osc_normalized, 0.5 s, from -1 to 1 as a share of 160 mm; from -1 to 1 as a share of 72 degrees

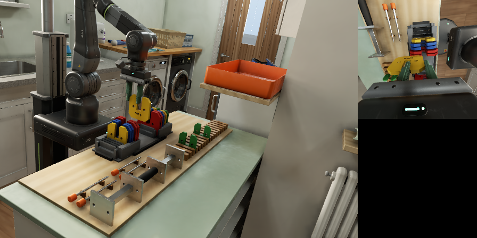R 379 -44 235, 0 1 -100, -100 0 0, 37. Base. Camera 1011 -914 573, -41 84 -35, 87 48 14

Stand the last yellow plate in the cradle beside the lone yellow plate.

[-0.334, -0.412, -0.177, 0.000, 0.000, 0.000, 0.49, 0.000, 0.000, 0.000]
